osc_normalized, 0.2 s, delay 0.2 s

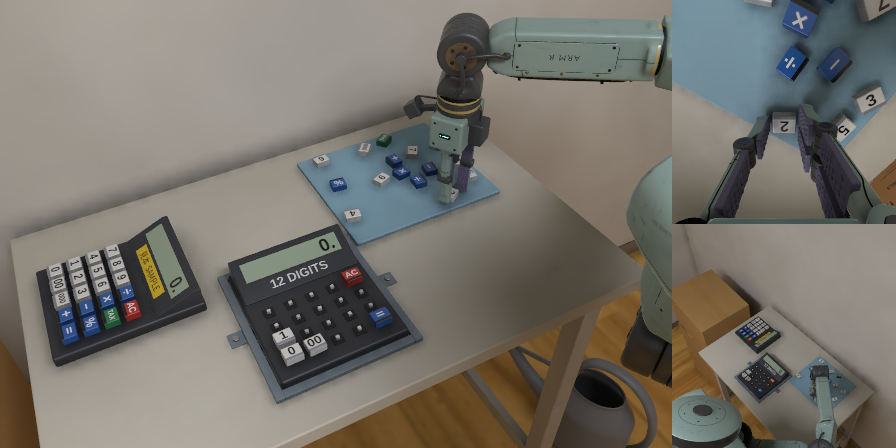R 681 0 852, 0 0 -100, 58 -82 0, 31. Base. Camera -9 459 1510, 70 -26 -67, -38 -92 -4

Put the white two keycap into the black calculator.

[0.000, 0.000, 0.000, 0.000, 0.000, 0.000, 0.66, 0.000, 0.000, 0.000]
